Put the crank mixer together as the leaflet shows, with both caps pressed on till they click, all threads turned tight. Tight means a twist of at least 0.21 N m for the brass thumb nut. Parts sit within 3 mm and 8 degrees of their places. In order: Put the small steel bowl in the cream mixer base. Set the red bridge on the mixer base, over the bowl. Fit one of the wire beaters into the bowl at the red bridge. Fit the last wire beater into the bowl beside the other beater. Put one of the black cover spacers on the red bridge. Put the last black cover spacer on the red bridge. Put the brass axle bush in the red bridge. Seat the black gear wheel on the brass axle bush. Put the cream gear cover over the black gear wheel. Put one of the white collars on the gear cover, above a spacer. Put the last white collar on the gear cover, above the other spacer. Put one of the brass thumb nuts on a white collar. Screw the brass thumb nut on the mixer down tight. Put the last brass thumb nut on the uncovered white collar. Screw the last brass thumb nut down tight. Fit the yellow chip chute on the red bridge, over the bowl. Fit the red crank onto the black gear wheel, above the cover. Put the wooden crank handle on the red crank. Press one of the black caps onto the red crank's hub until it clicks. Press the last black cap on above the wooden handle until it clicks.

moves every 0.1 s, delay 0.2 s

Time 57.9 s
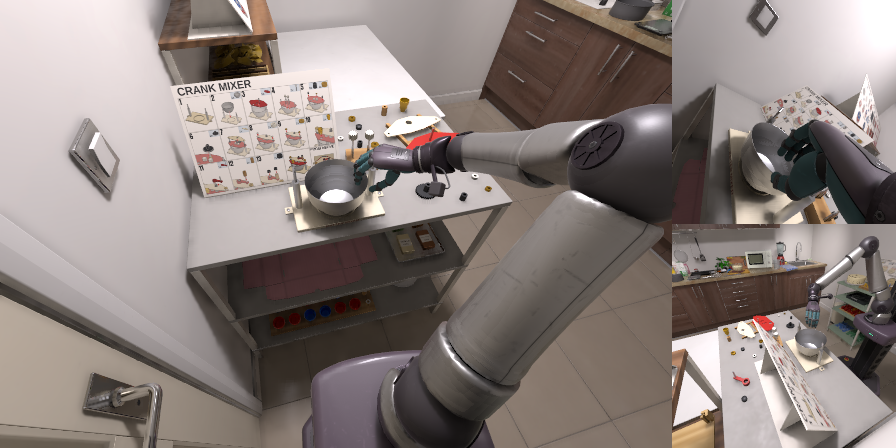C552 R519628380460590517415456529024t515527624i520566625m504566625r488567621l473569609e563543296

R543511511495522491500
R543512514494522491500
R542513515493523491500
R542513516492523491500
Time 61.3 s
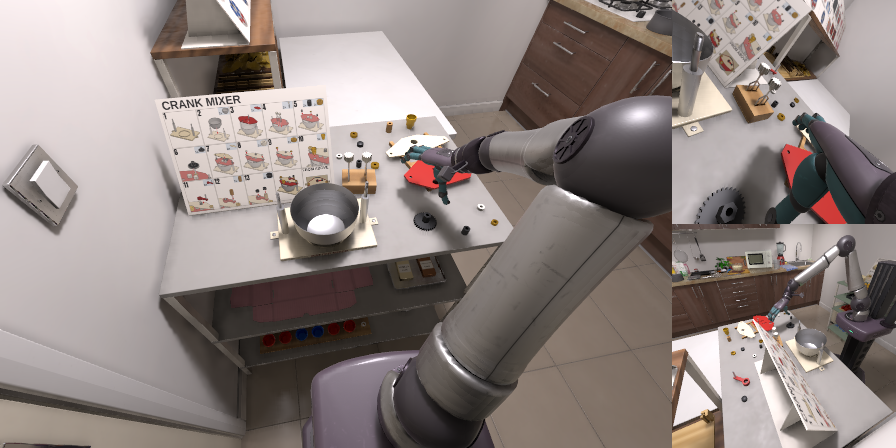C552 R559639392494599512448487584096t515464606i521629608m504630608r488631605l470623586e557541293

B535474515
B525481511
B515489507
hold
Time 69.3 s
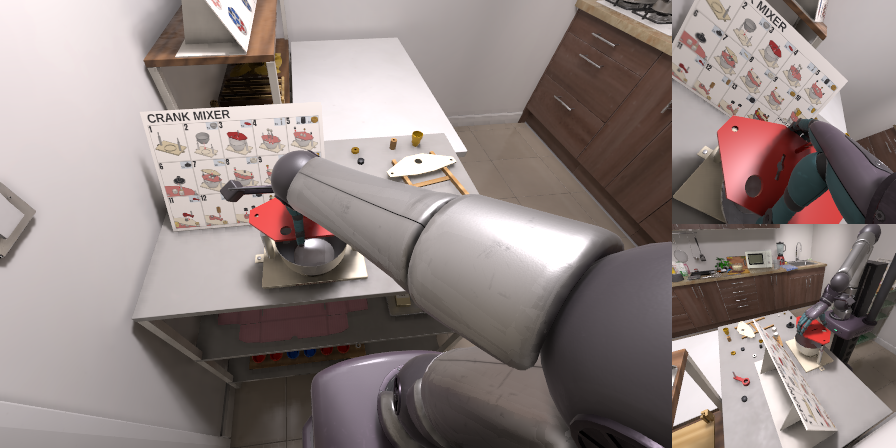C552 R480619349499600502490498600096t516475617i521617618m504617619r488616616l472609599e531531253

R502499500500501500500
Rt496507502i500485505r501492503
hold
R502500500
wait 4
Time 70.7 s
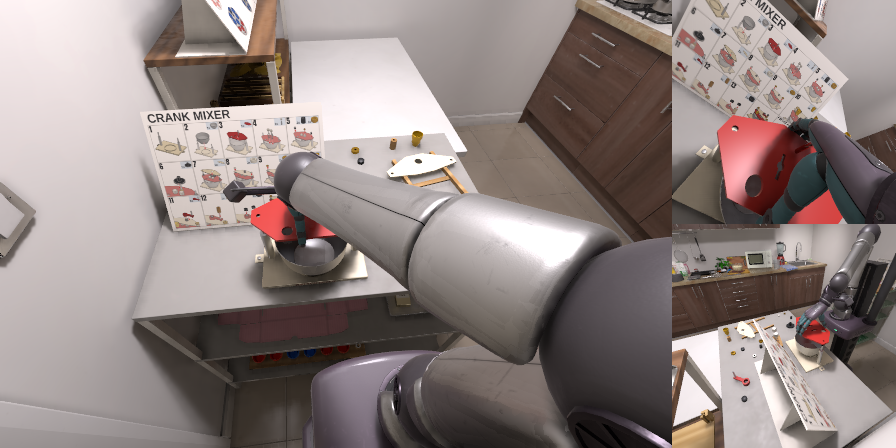C552 R481620349499600502491498600096t516476617i521617617m504617619r488616616l472609599e531531254

R501507499
R501507500
R501507500
R501507500
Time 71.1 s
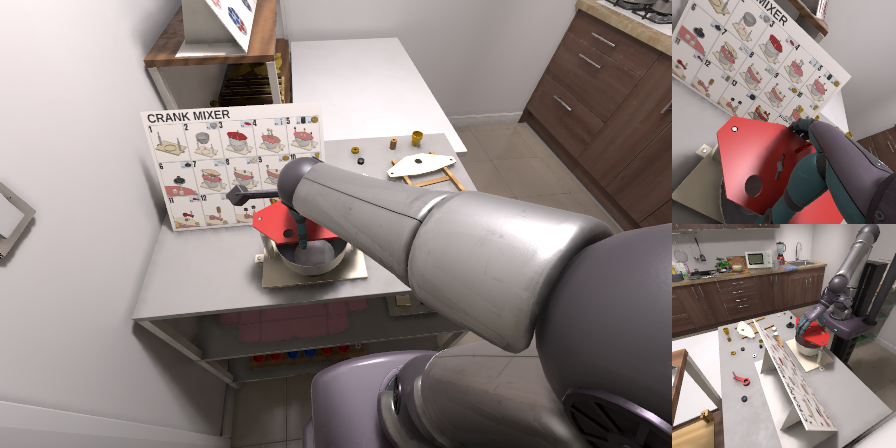C552 R481622349499600502490498600096t516476617i521617617m504617619r488616616l472609599e531530256

R501507500
R501507500
hold
hold
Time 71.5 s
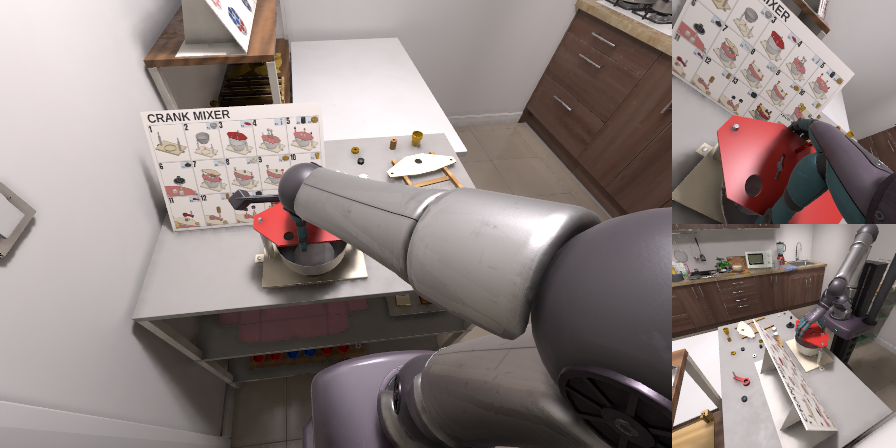C552 R481625349498600502490498600096t516476617i521617617m504617619r488616616l472609599e531530258

R501499500
Rt495507502i500484506r501491503
hold
hold
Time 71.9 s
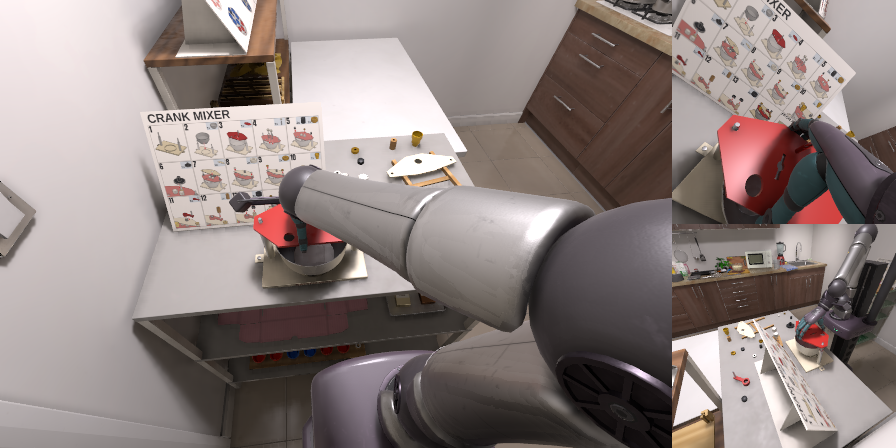C552 R481625350498600502490498600096t516476617i521617617m504617619r488616616l472609599e531530258

hold
hold
R501499500
R502498501
R501499500
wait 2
R501500499
hold
R501501499
R502501499
hold
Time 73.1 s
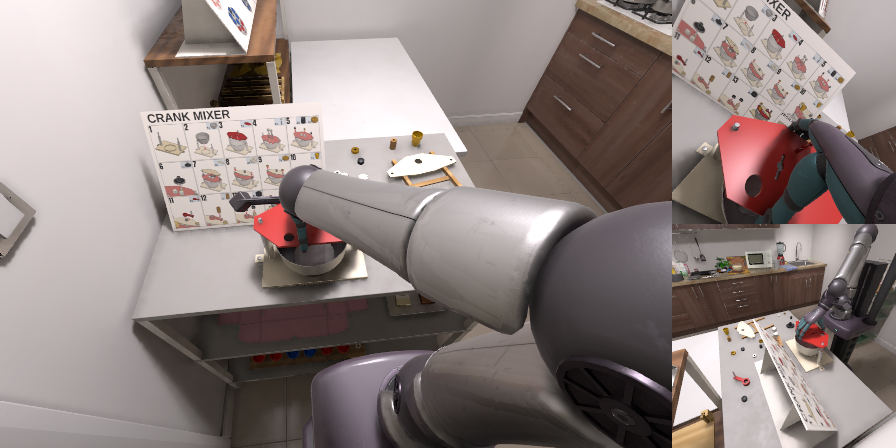C552 R481625349498600502490498600096t516476617i521617618m504617619r488616616l472609599e531530258

R502501500
hold
R502502501
R501502501
Rm501492502r501492503
R501502500
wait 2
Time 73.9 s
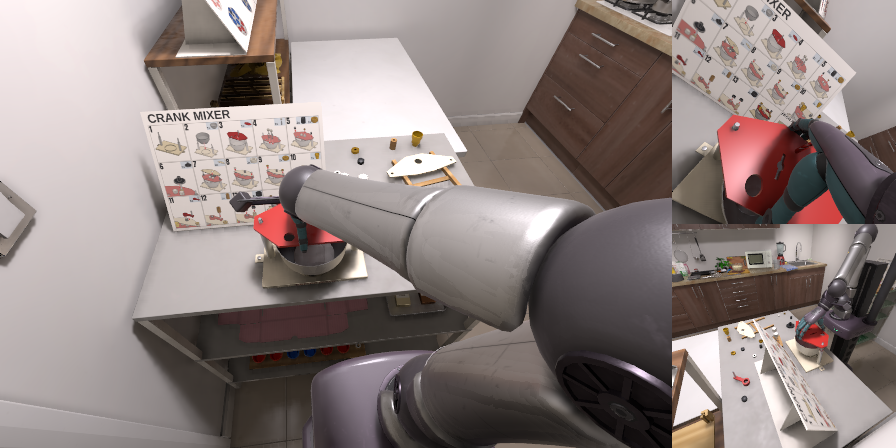C552 R481625350498600502490498600096t516476617i521617618m505617619r488616616l472609599e531530259

hold
R501503500
R502505500
R502505500499500501500
hold
R501499500500500500500
hold
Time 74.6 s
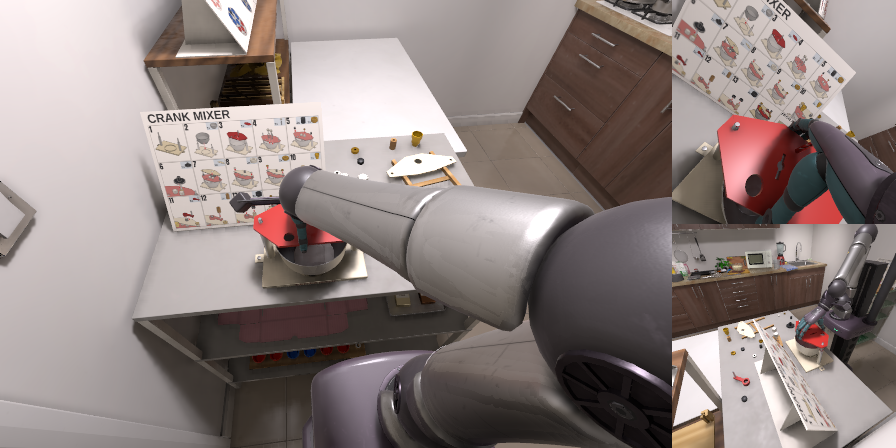C552 R481626350498600502491498600096t516476617i521617617m505617619r488616616l472609599e531530259

hold
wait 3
R501500501499500500500
R501499501
hold
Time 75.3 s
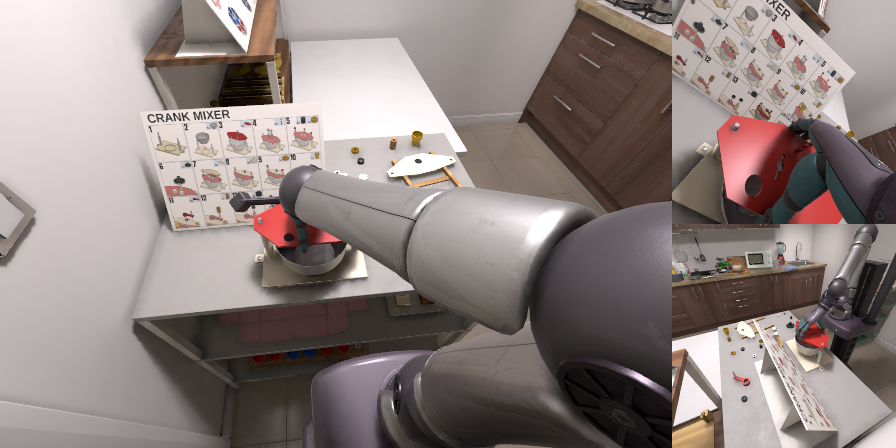C552 R481625350498600502491497600096t516476617i521617618m505617619r488616616l472609599e531530258

R500500500
hold
R500501499
R501501499
hold
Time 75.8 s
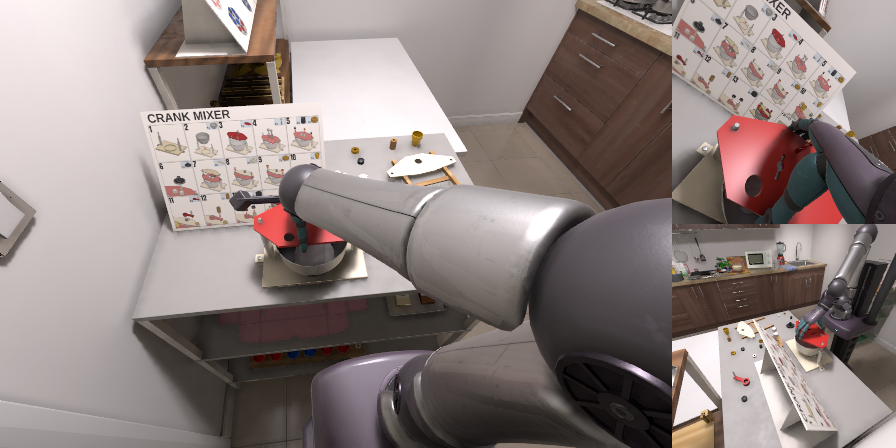C552 R481625350498600502491498600096t516476617i521617618m505617619r488616616l472609599e531530258

R502502499
hold
R503502500
R502502501
hold
R501503501
hold
R500503501
R501503500
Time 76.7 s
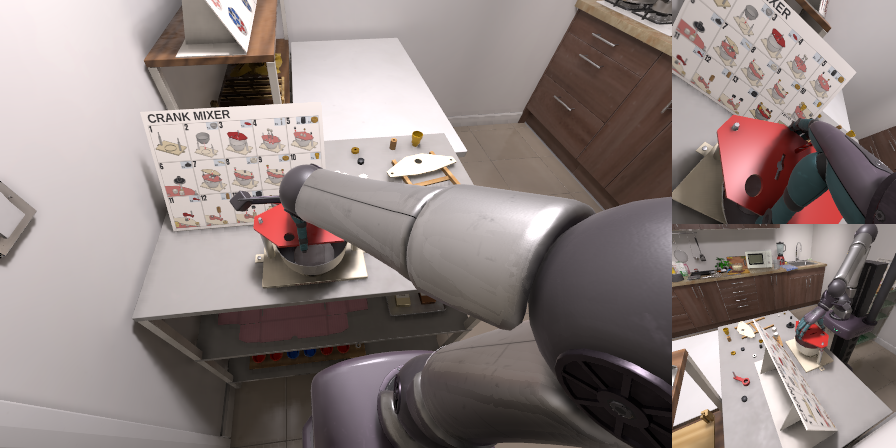C552 R481625350498600502491498600096t516476617i522617618m505617619r488616616l472609599e531530259

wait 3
R501504500
R502505500500499501500
R502506500
hold
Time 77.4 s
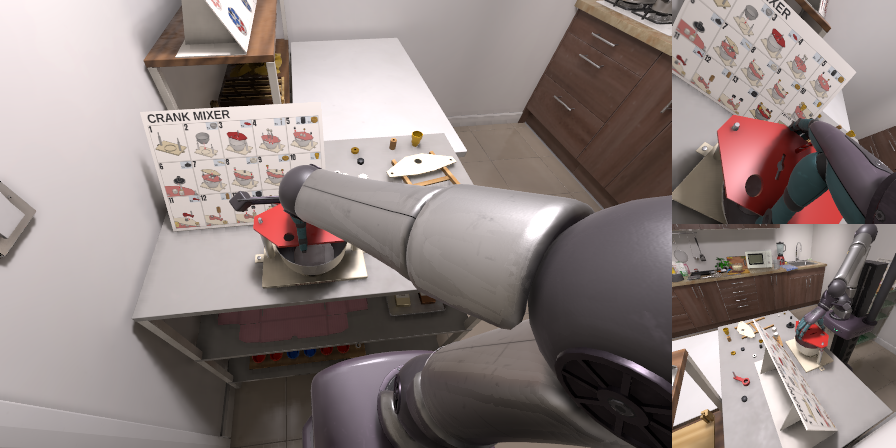C552 R481626350498600502491498600096t516476617i521617618m505617619r488616616l472609599e531530259

R501499500500500500500
hold
hold
hold
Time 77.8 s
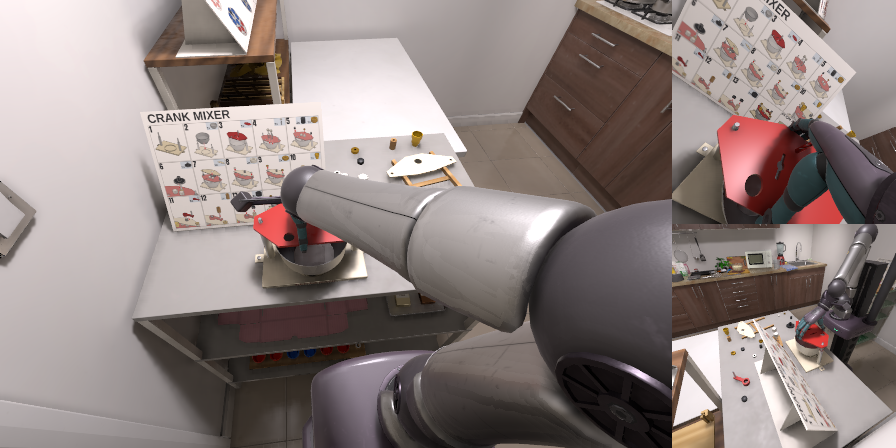C552 R481625350497600502490497600096t517476617i521617618m505617619r488616616l472609599e531530258

hold
hold
R501500501499500500500
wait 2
R500500501
R500501500
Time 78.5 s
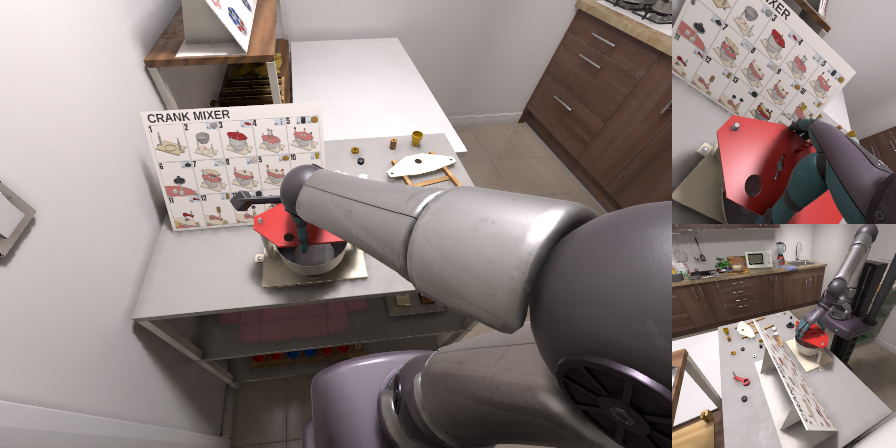C552 R481625350498600502491498600096t516476617i521617618m505617619r488616616l472609599e531530258

R500501499
hold
R501502498
R502502499
R503502499
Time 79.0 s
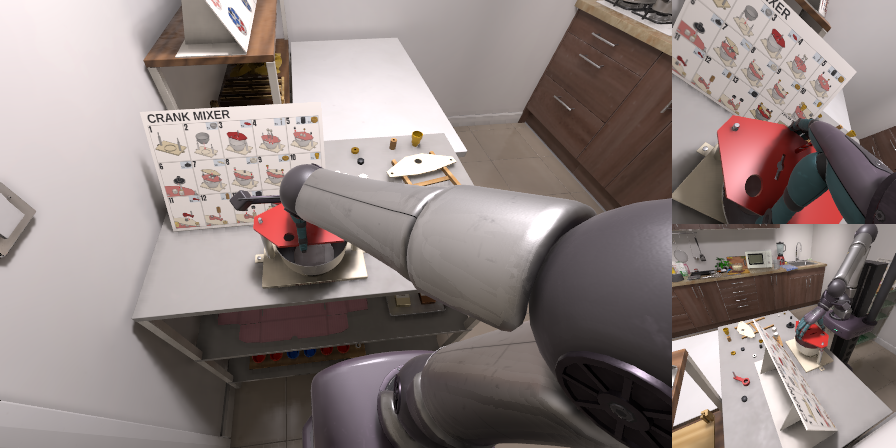C552 R481625349498600501491498600096t516476617i521617618m505617619r488616616l472609599e531530258

R503502500
R503503501
R502503501
R501503501
R500503501
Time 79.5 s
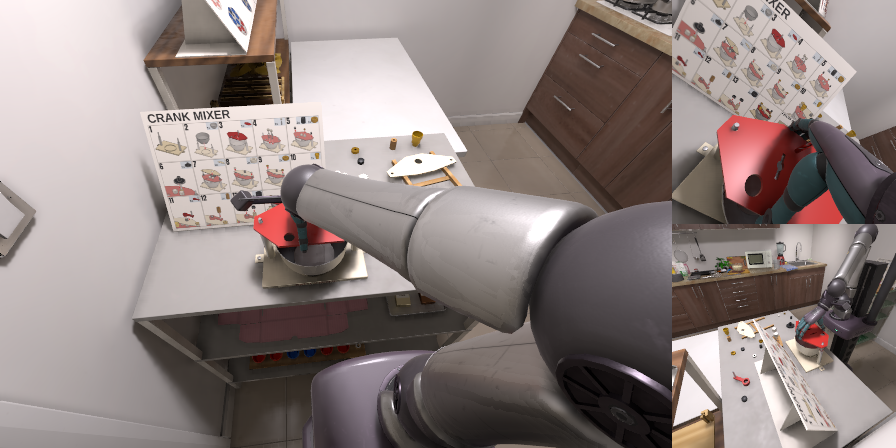C552 R481625350497600501491498600096t517476617i522617618m505617619r489616616l472609599e531530258

hold
R500503500
R501503500
hold
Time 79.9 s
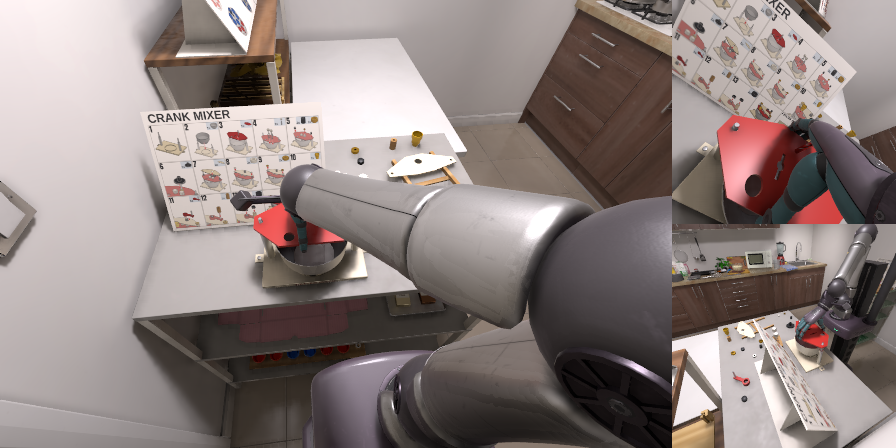C552 R481625350498600502491498600096t516476617i522617618m505617619r488616616l472609599e531530259

hold
hold
R502504500
R502506500
hold
hold
R501499500
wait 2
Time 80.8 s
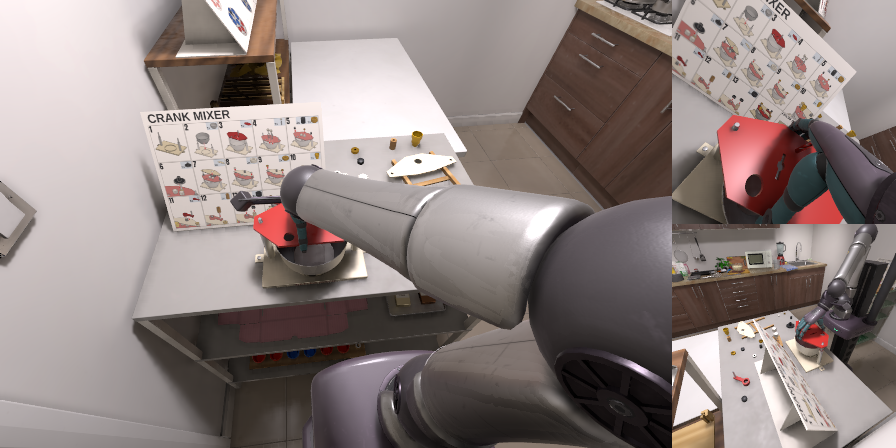C552 R481626350497600502491498600096t516476617i521617618m505617619r488616616l472609599e531530259

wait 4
R501500501
hold
R500500501
R500501500
R500501499
R501501498
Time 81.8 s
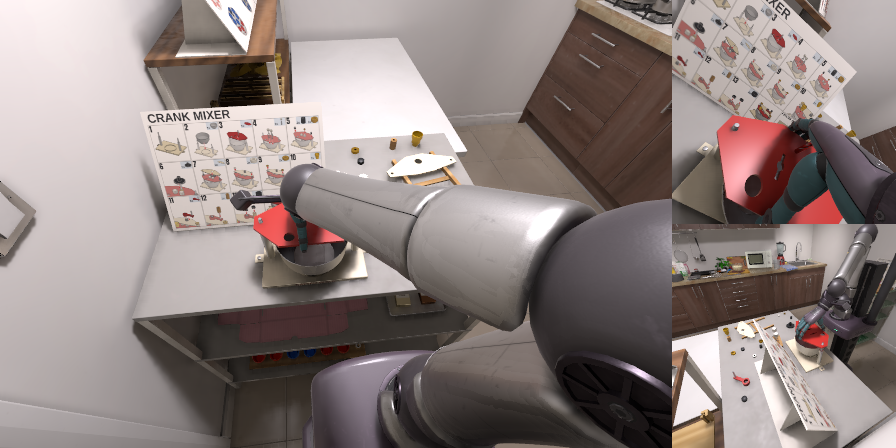C552 R481625350498600501491498600096t516476617i521617618m505617619r488616616l472609599e531530258

hold
R502502498500499500500
R503502499
R503500501
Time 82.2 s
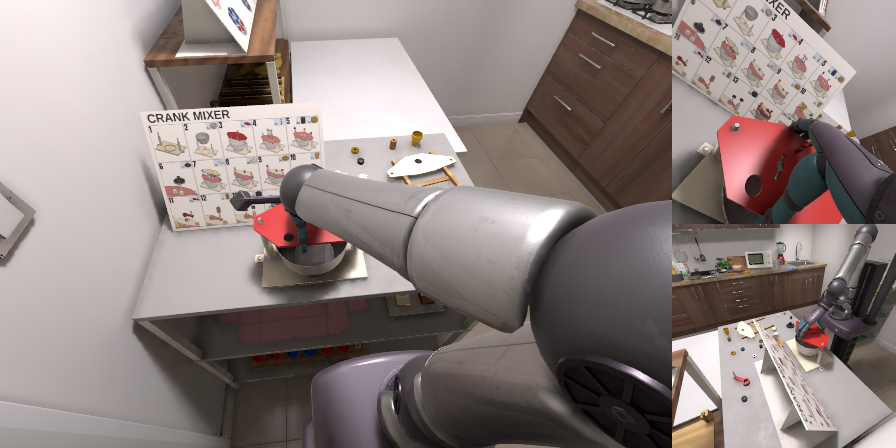C552 R481625349498600501491498600096t516476617i521617618m505617619r488616616l472609599e531530258

R503500502
R501500502
R500500502
Ri501485505m500491502r500492503
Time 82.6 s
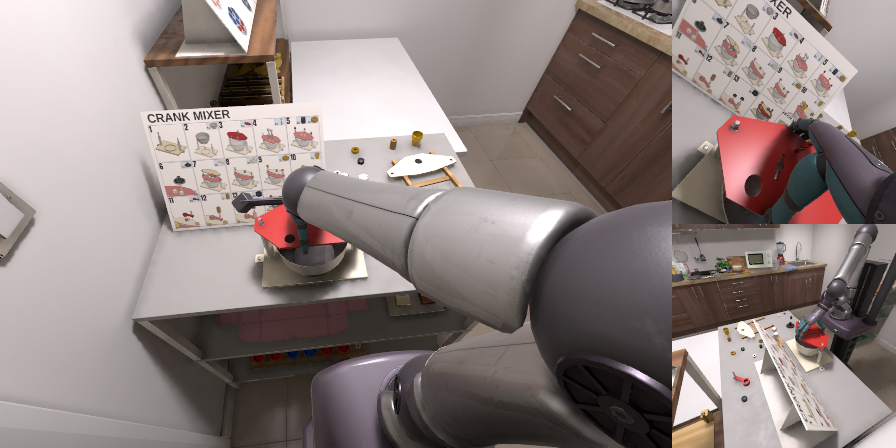C552 R481626349498600501490498599096t517476617i522617618m505617619r489616617l472609599e531530258

R499500500
hold
R500500499
hold
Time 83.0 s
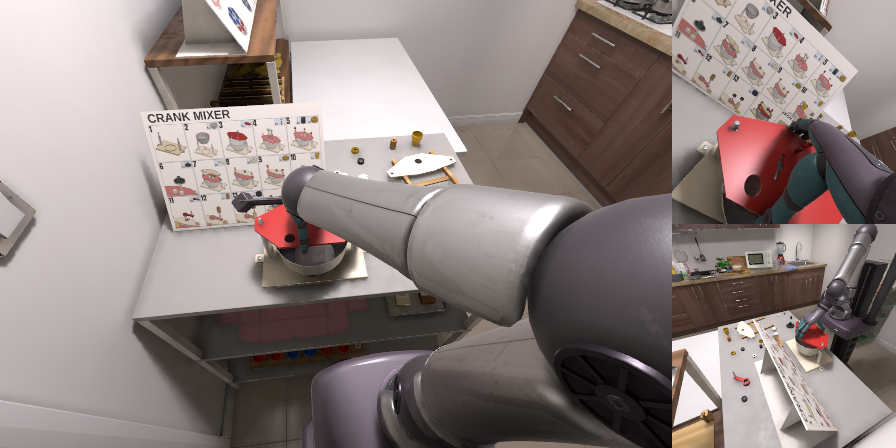C552 R481626350498600501490498599096t517476617i522617618m505616619r488616617l472609599e531530259

R501499500
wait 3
R501506500
R501513500
R502517500500500501500
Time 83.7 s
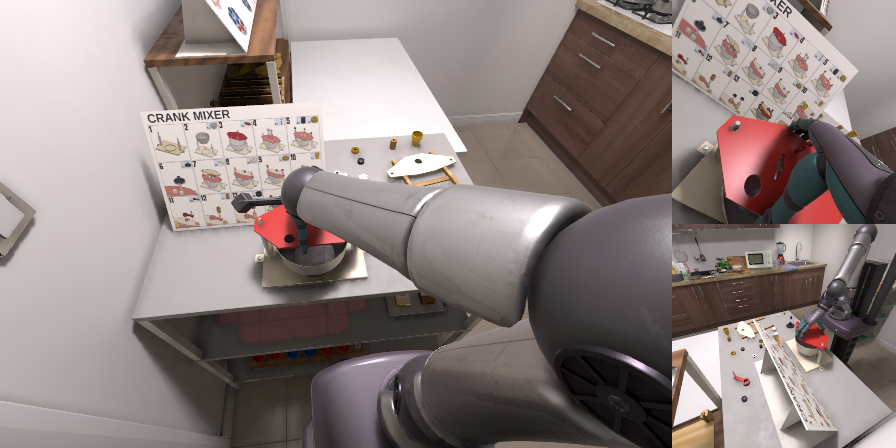C552 R481626349498600501490498599096t517476617i522617618m505616619r488616617l472609599e531530259

R501517500
R501512500
hold
hold
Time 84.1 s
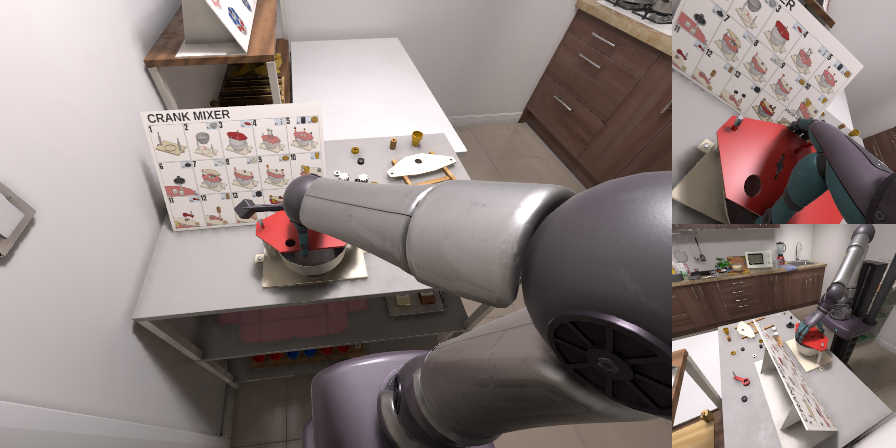C552 R481631350497600502490498600096t517476617i522617618m505616619r488616617l472609599e532530263

hold
hold
hold
Rt498504502i500493503m500496501r500496502
Rt499500500i500500501m500500501r500500501
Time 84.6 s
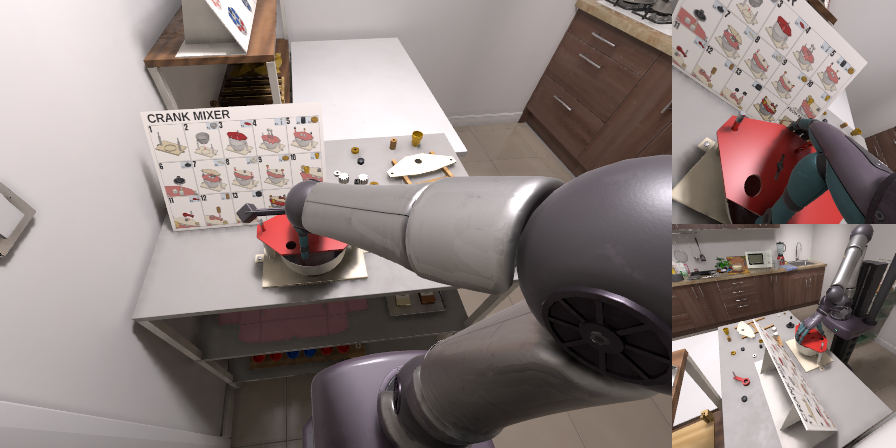C552 R481633349497600502490498600096t517475617i522617618m505616619r488616617l472609599e532530264

Rt500498498i500502498m500502498r500502498l500502498
Rt504496497i500504497m500504497r500503497l500504497
Rt501492494i500508493m500508493r500508493l499512490
Rt496494495m500508494r500508494l499511490
Rt496497496i499504497r500507494l499508492
Rt497500499m499502499r500503497
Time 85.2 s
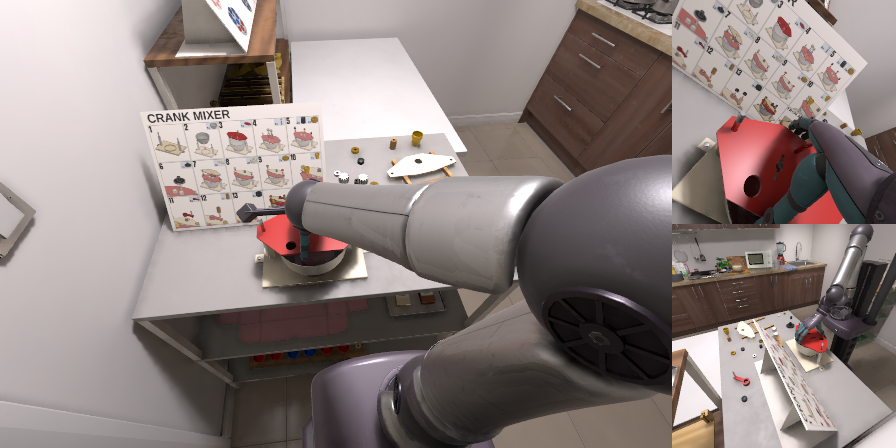C552 R481632350497600502490498599096t519470614i522621614m505621616r488620614l471614595e532530264

R502495499
R502486500
R504478503500501500500
R507475509500503500500
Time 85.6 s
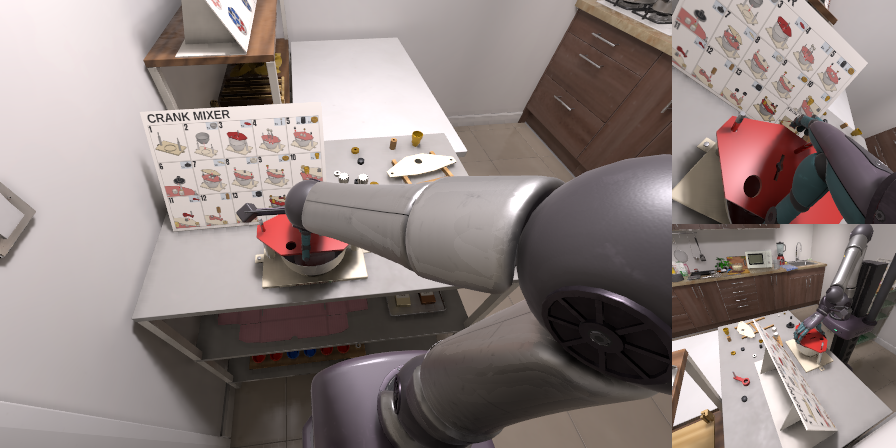C552 R481632349497600501490498599096t515467610i521626611m504626612r488627608l471619590e532530264

R510476514500504500500
R511477517500505500500
R510481514500505500500
R507487509
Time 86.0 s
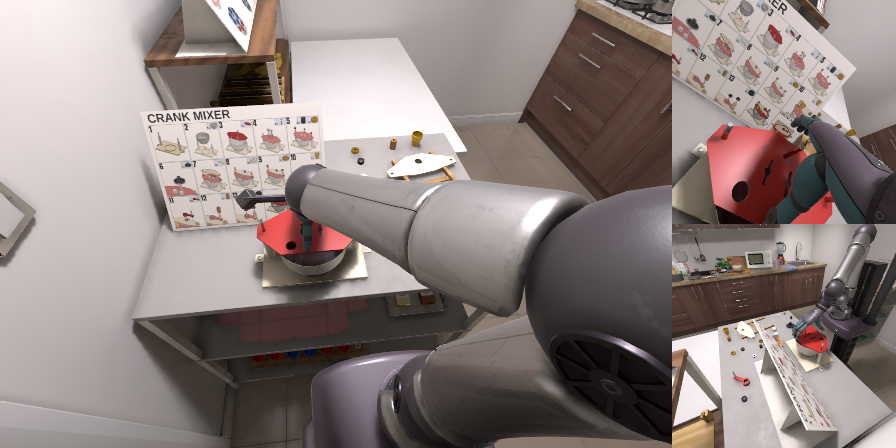C552 R483626352497600502492498600096t515468610i521625611m504626612r488627608l471619590e531530260

hold
hold
hold
hold
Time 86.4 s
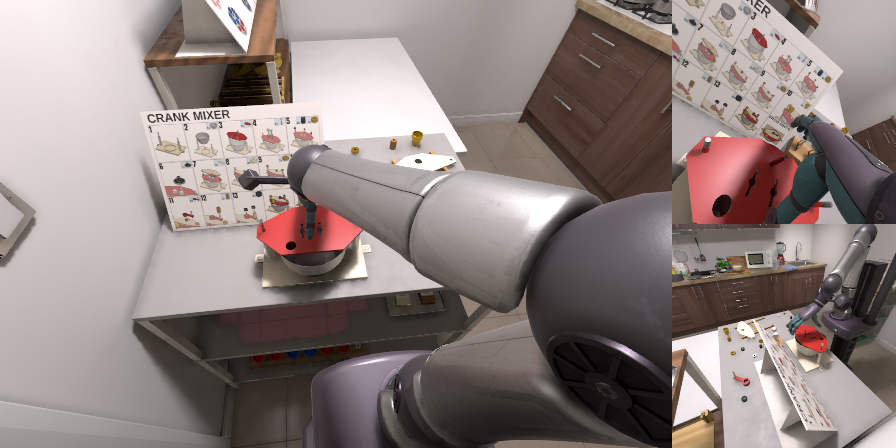C552 R485621355497600502496498600096t515468610i521625611m504626612r488627608l471619590e531530259

R501500500t500501501i500499501
Rt500504504i501495505m501497502r499490505l499501499
Rt501510508i502489509m501491507r499455507l501481513
Rt500516510i502481512m502484511r501422484l505441512
Rt499516508i502488507m502484510r502428459l508423484
Rt501511505i501490504m501488506r505459453l506441458
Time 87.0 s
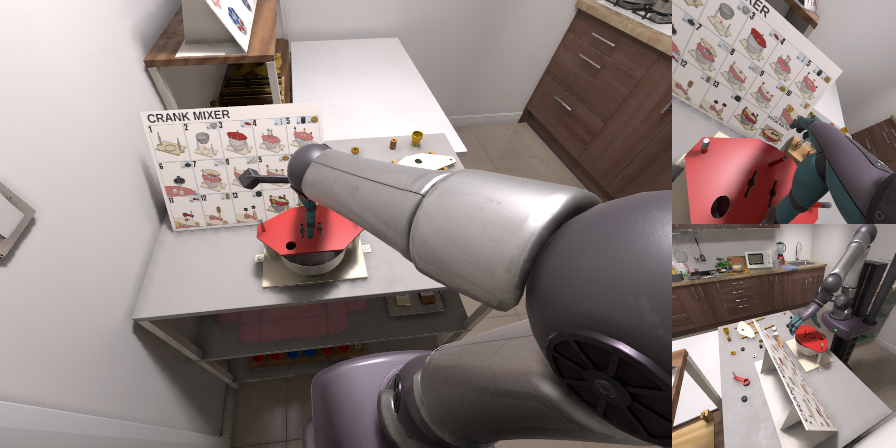C552 R485621356497600502497498600096t515472614i522621616m504623615r487613614l471616593e531530259

Rt500506503r503489471l505477456
Rt501502501m500498501r500498490
Rr500499497
hold
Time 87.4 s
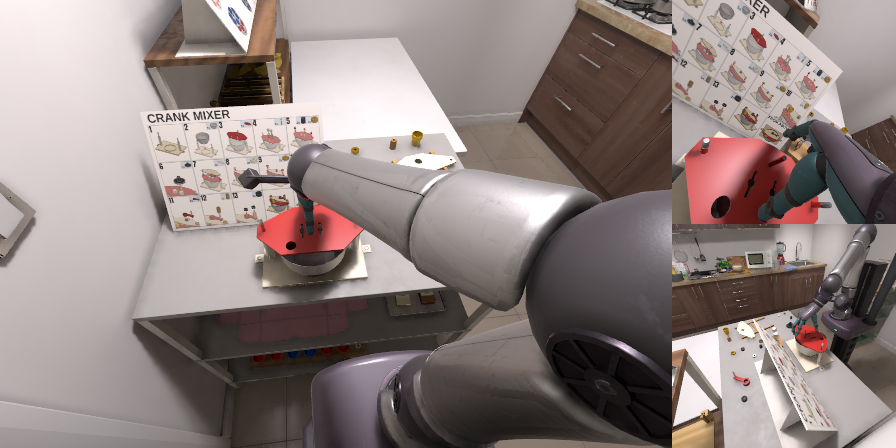C552 R485621356497600502497498600096t515487623i524603625m506607625r490541570l478539567e531530259

R503499502500501500500t500513501i500491499m500487500r500500499
R506499507500502500500t499514501i500491500
R511499513500504500500t499514501i500491499m500488500
R516499520500506500500i500490499m500488500
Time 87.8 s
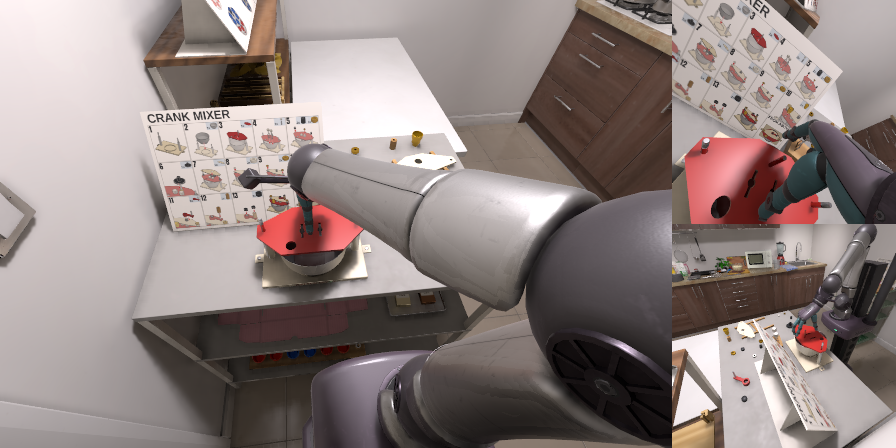C552 R485621356497600502497498600096t516489623i524601626m506604625r490540567l478539560e531530259

R520499526500508499500t500504498i500489500m500488500
R523499530500510499500t500510499i500487500m500488500
R523500532500511499500t500512500i500487500m500488500
R523500533499511499500t500512500i500494500m500489500
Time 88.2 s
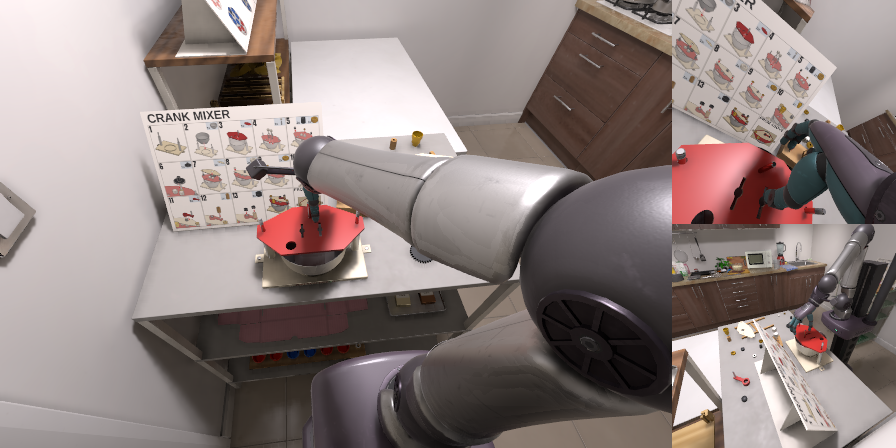C552 R489621361498600502502498600067t515504624i523586625m506587625r490540566l478539560e532530264

R522500535499511499500t500510500i500495500m500495500
R522500535499511499500t500503500i500497500m500497500
R521501535500512499500t500503500
R521501535500512499500t501500500i500499500
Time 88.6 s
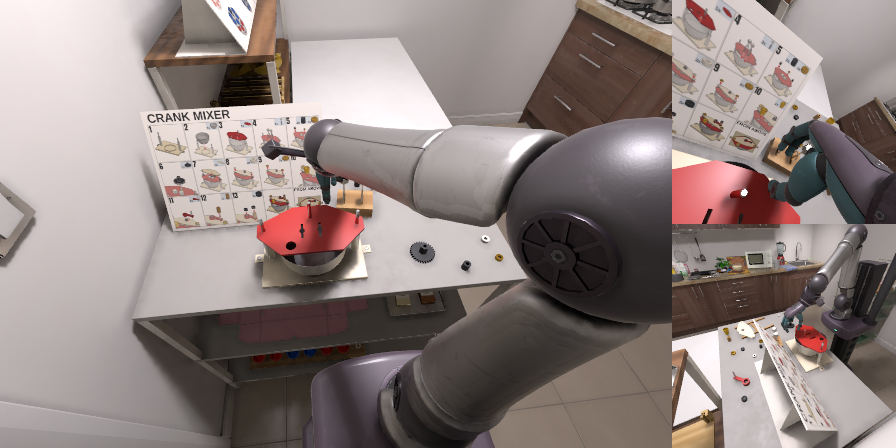C552 R496621371499600501514499599042t515517624i523575625m506574625r490540566l478539560e534531273

R520501533500511499500t501507499i500497499m500496499r500500498l501500498
R518500530500510499500t500502500i500499500m500499500r500500499l500500499
R515500525500508500500t500508499i500496500m500496499r500500498l500500498
R512500519500506500500t500498501i500502501m500502501r500500501l500500501
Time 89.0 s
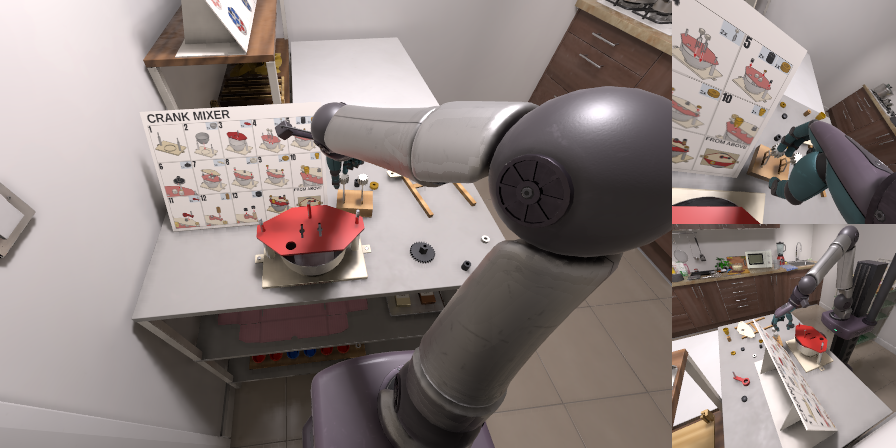C552 R502621382500600500526500597037t515520624i523572625m506572625r490540566l479539560e535532283

R508500512500504500500
hold
R502499502
hold
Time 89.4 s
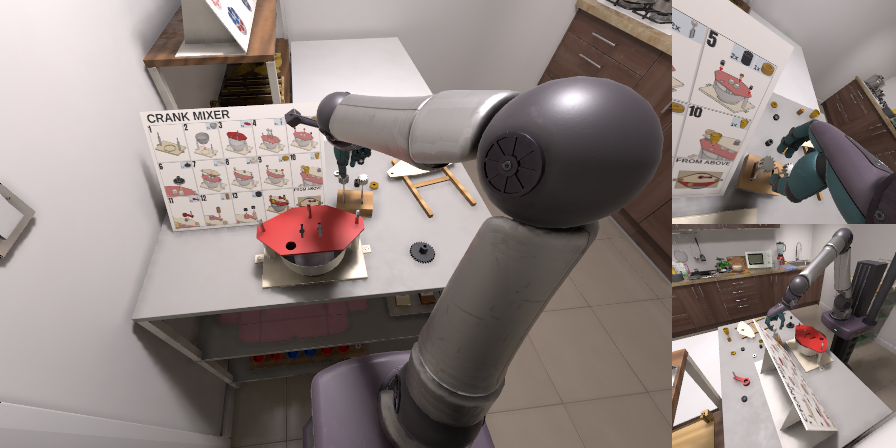C552 R506622389500600500533500594034t515523624i523572626m506572625r490540566l479539559e536534289

R501499500
hold
hold
R498505500
R496511500501500500500e502503509
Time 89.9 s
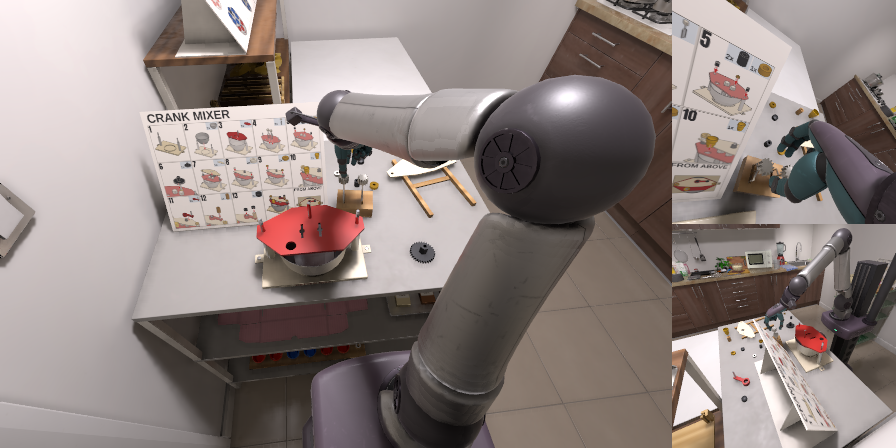C552 R507622390500600500534500594037t515521625i523572626m506573626r490540566l479539560e536534290

R495517500
R497520500
R498519499
R499515499
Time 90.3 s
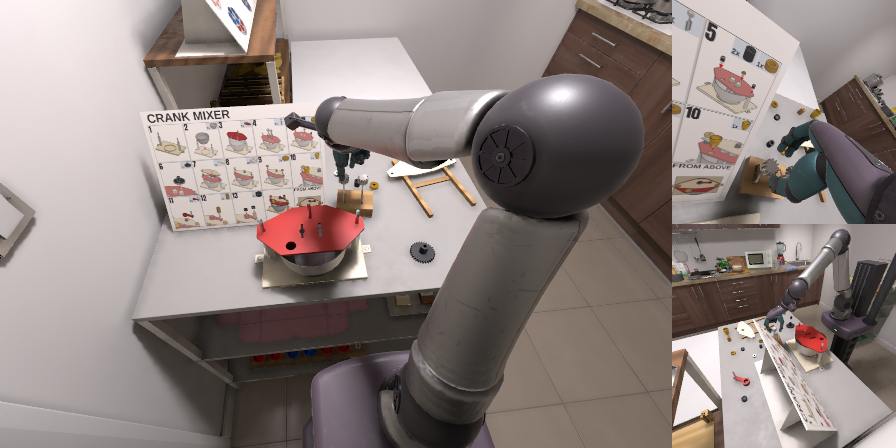C552 R506625390500600500534500594037t515521625i523573626m506573626r490540566l479539560e536535292

R500510499
hold
hold
hold
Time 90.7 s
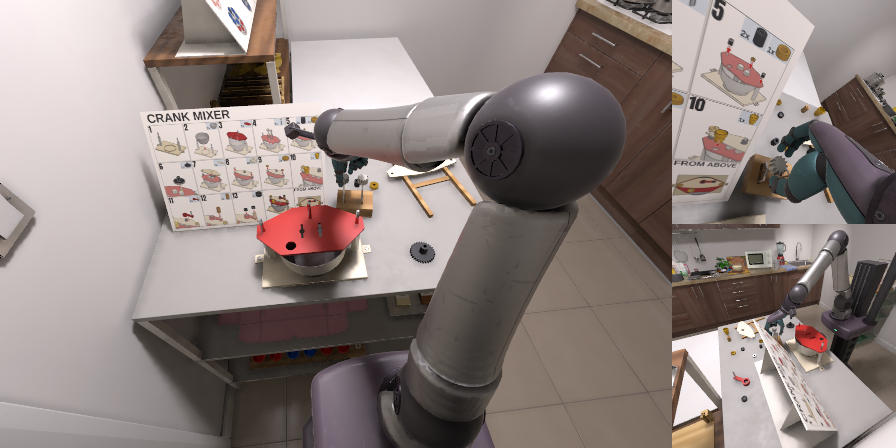C552 R505630390500600500534500594037t515521625i523573626m506573626r490540566l479539560e536536294

hold
Rt500506500i500494500m500494500
hold
Rt500506500i500494500m500494500
Rt500506500i500494500m500494500
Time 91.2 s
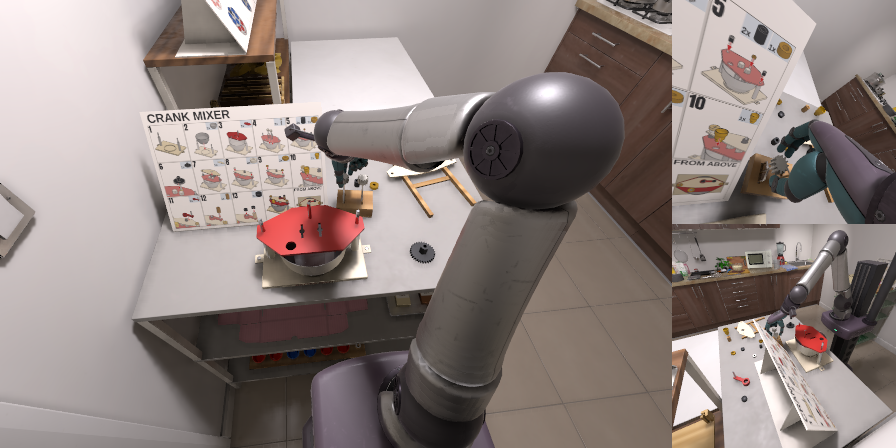C552 R505630390500600500534499594032t515524625i523570626m506570626r490540566l479539560e536536295

Ri500494500m500494500
Rt499505500i500494500m500494500
Rt500501500i500498500m500494500
Rt500502499i500498499m500499499
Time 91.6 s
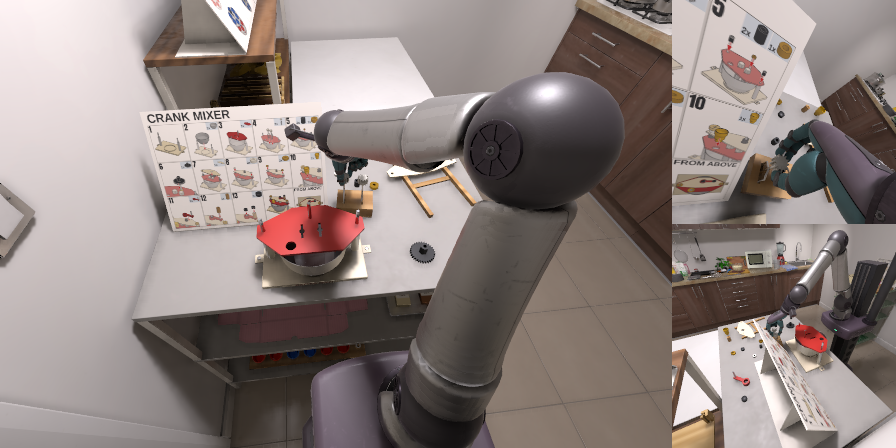C552 R505630390500600500534499594019t515529625i524563626m506563626r490540566l479539560e536536295

Rt501509497i500495498m500497498r500500499l500500499
Rt501516495i499493498m500495497r500500497l500500497
Rl501500497
Ri498493498r500500497
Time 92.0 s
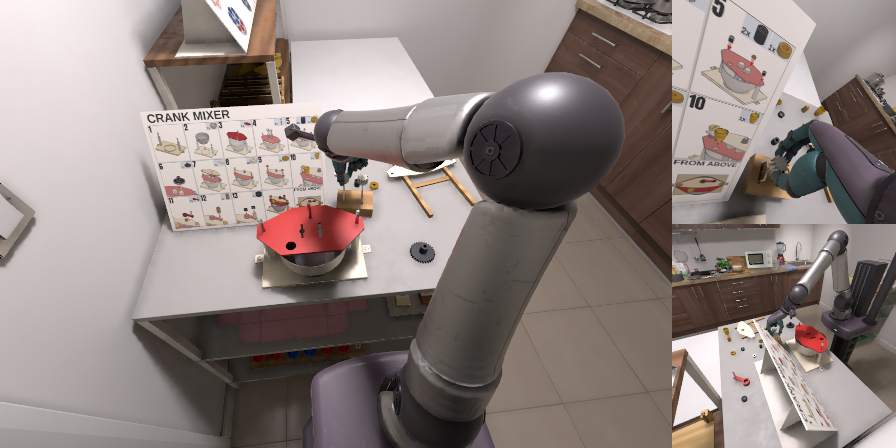C552 R505630390500600500534499594017t515530625i524562625m506561625r490540566l478539559e536536295

Ri499492497m500494497r500500497l501501498
Rl501500498
Ri499492498r500500497l500500498
Rm500494498r500500497l500500498
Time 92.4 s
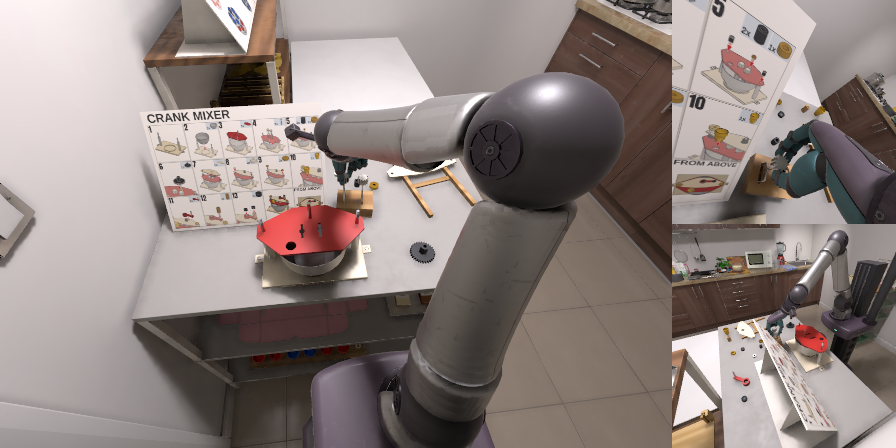C552 R505630390500600500534499594015t515531624i524561625m506561625r490540562l479540556e536536295

hold
Rr500501497l500501498
hold
R501493500
R501481500t502514496r500501499l500501498
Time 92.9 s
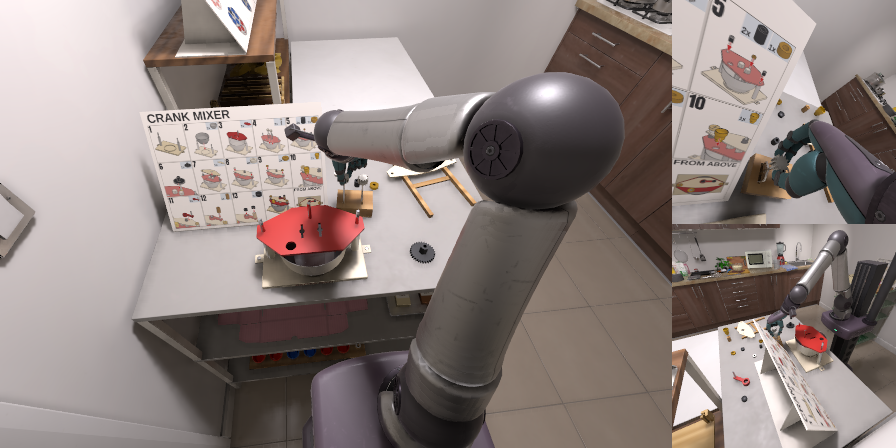C552 R505630390500600500534499594015t515531624i524561626m506561625r490540559l479540553e536536295

R500468497
R499458492500499501500
R496451482500498501500r499501499
R493446470500496500500
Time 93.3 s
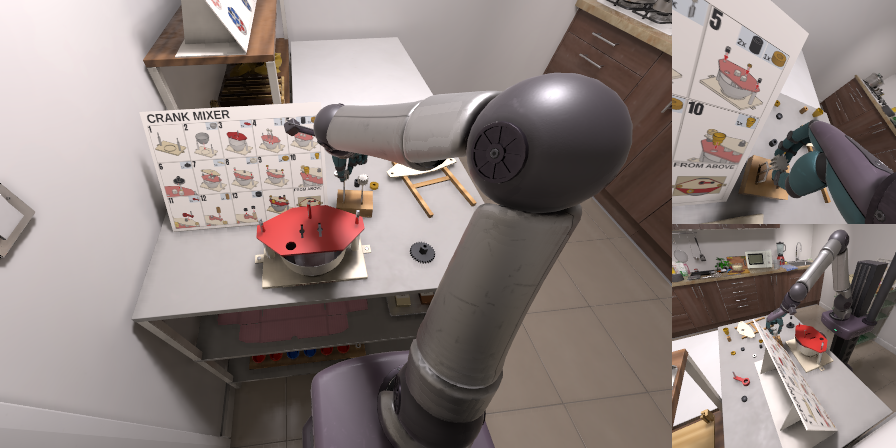C552 R505626390500600500534499594015t515531624i524561626m507561625r490541557l478541551e536535293

R490443460500495500500
R488442455500494500500
R486449450500494500500i498492497r500501500
R484462444499494500500t502516496i498491497m499493497
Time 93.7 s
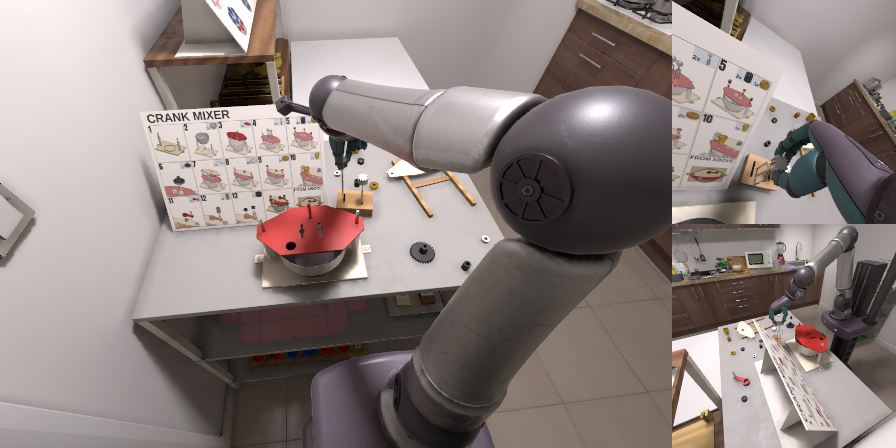C552 R503610383500600501531499595015t515531624i524561626m507561625r490542556l478542551e535532280

R481479438499494500500t503518495i498490497m499492497
R479495433499494500500
R479506438500495500500t503518494i498490496
R480510450500496500500i498489496
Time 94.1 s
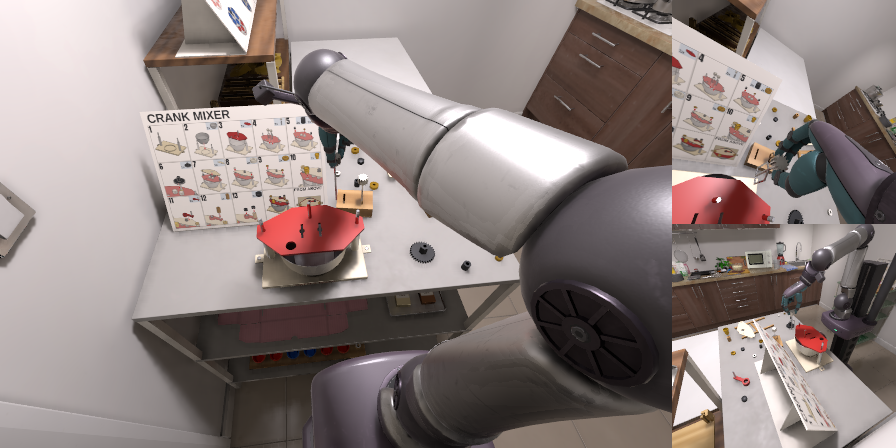C552 R498597367500600501525499597015t515531625i524561626m506560625r490543556l478542551e531530260

R485509467499497500500
R491506482499498500500
hold
hold
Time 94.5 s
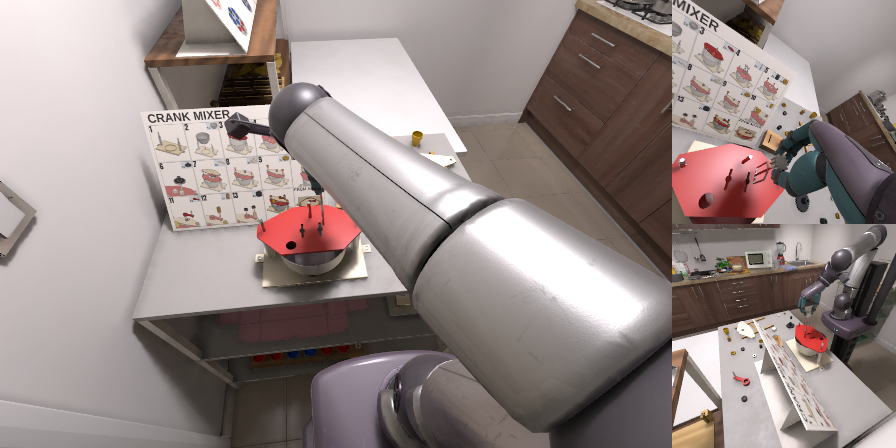C552 R491599351500600501520499598015t516531624i524562626m506560625r490543556l478542551e529532245

hold
Rt501517494
hold
hold
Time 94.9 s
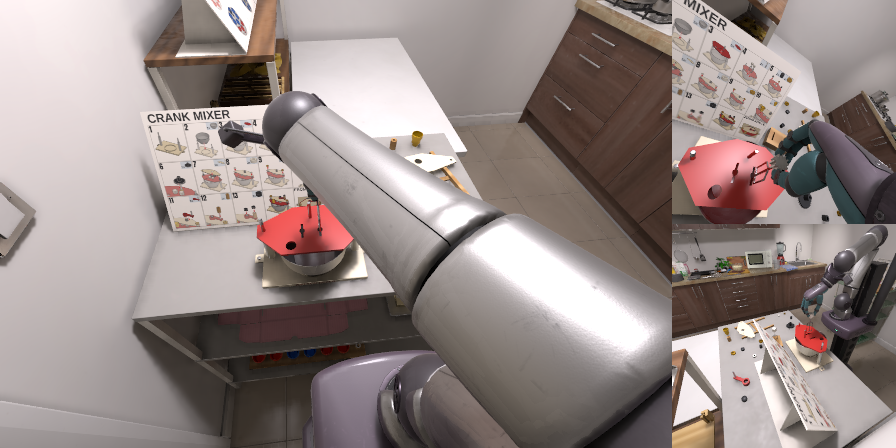C552 R490600349500600500519500598015t516531624i524562626m506560625r490543556l478542551e529532244

Re504499502
Re508499505
Re512498507
Re513499508
